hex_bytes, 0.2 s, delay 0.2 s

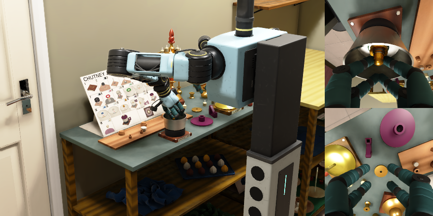R 192 757 2195, 0 100 0, -91 0 -41, 30, tips 18 -23 131, 19 23 131, -19 23 131, -19 -23 132. L 59 795 1950, 40 87 27, -56 0 83, 10, tips 19 13 130, 19 -14 130, -19 -4 130, -19 5 130. Base. Camera 887, 0 36 93, 100 1 0

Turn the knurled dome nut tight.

800800800800800800BB380080080080080080080080080080080080080C7B47FDAB1803CAEFFF800800800800800800800800800800800800800800800
